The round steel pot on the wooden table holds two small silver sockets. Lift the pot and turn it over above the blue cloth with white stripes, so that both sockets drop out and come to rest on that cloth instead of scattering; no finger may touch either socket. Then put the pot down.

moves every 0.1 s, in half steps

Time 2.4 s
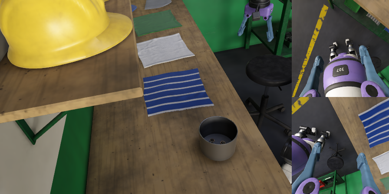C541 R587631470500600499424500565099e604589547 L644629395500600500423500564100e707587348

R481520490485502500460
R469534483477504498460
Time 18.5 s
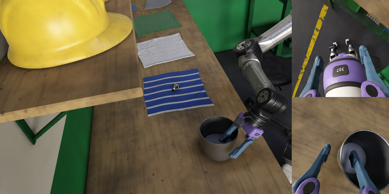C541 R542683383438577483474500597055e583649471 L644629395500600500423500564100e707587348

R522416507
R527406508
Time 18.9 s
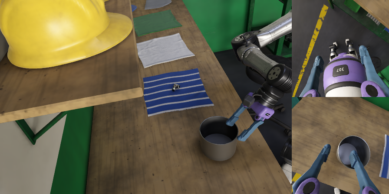C541 R547662384438577483474501597055e580641471 L644629395500600500423500564100e707587348

R520428507500500500500e486442501
R514454505500500500500e492462500
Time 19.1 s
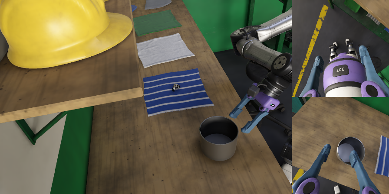C541 R549655385438576483474501597055e578634472 L644629395500600500423500564100e707587348

R504480501e498486499
hold
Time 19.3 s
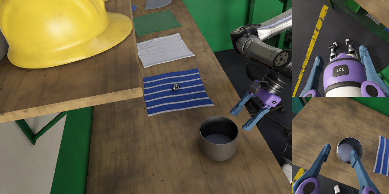C541 R550654385438577483474501597055e578633472 L644629395500600500423500564100e707587348

hold
R500500500
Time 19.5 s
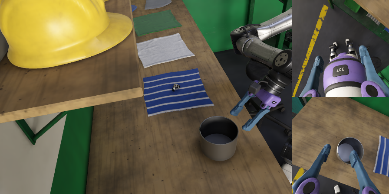C541 R550654385438577483474501597055e578633471 L644629395500600500423500564100e707587348

hold
hold
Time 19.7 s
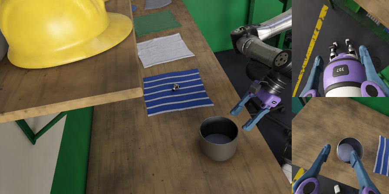C541 R550654385438577483474500597055e578633471 L644629395500600500423500564100e707587348

hold
hold
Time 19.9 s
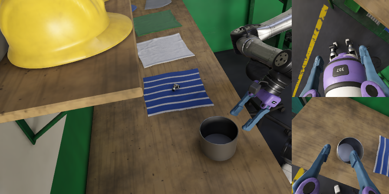C541 R550654385438577483474501597055e578633471 L644629395500600500423500564100e707587348

hold
hold
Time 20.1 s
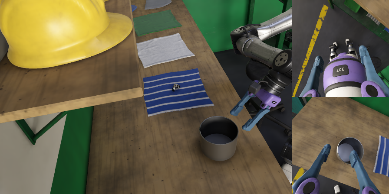C541 R550654385438577483474501597055e578633471 L644629395500600500423500564100e707587348

done
